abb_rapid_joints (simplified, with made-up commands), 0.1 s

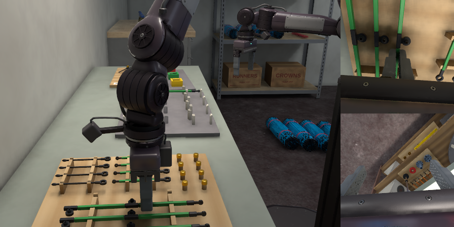R joints -17 4 -14 114 1 -97 14, 352 -148 81, 0 0 -100, 0 100 0, 110. L joints 53 92 -138 60 -7 31 -52, 76 734 42, 0 0 -100, 68 -73 0, 5. Torso joints 819. Base. Camera -298 1130 412, 59 -73 -35, -78 -63 0
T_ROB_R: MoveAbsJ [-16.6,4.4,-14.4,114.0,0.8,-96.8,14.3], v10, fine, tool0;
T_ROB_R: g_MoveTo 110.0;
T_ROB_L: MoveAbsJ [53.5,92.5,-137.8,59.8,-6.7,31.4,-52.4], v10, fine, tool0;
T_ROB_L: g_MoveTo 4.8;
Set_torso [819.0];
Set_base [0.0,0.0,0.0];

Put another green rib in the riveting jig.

T_ROB_L: MoveAbsJ [53.8,93.2,-137.0,60.4,-8.0,31.2,-53.6], v40, fine, tool0;
T_ROB_L: g_MoveTo 0.0;
Set_base [0.0,-0.1,0.0];
